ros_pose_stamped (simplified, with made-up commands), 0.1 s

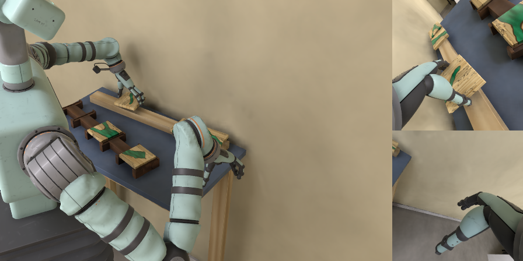R 423 -197 254, 0 0 -100, 100 0 0, 81, tips 13 -10 103, 18 89 104, 3 90 105. L 412 550 67, -10 13 -99, -62 77 17, 81, tips 12 -17 107, 18 -114 87, 3 -114 89. Base. Camera -72 -993 1081, 38 72 -59, 90 -44 4
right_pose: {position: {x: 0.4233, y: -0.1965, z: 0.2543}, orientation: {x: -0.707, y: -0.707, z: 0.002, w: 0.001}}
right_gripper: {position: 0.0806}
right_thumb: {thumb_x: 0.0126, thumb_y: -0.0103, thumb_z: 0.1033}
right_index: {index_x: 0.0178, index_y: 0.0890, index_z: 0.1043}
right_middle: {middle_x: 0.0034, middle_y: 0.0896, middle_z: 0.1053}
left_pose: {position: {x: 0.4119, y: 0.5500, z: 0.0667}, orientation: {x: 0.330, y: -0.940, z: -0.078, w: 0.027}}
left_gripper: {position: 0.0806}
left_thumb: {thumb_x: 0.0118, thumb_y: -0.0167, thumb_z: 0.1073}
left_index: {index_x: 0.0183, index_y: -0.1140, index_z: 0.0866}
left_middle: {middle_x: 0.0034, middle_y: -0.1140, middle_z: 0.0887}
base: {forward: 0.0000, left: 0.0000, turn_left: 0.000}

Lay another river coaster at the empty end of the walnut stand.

right_pose: {position: {x: 0.4232, y: -0.1968, z: 0.2543}, orientation: {x: -0.707, y: -0.707, z: 0.001, w: 0.001}}
left_pose: {position: {x: 0.4073, y: 0.5527, z: 0.0697}, orientation: {x: 0.299, y: -0.951, z: -0.079, w: 0.025}}
left_gripper: {position: 0.0699}
left_thumb: {thumb_x: 0.0125, thumb_y: -0.0275, thumb_z: 0.1067}
left_index: {index_x: 0.0181, index_y: -0.1109, index_z: 0.0890}
left_middle: {middle_x: 0.0034, middle_y: -0.1110, middle_z: 0.0904}
base: {forward: -0.0002, left: 0.0001, turn_left: 0.000}
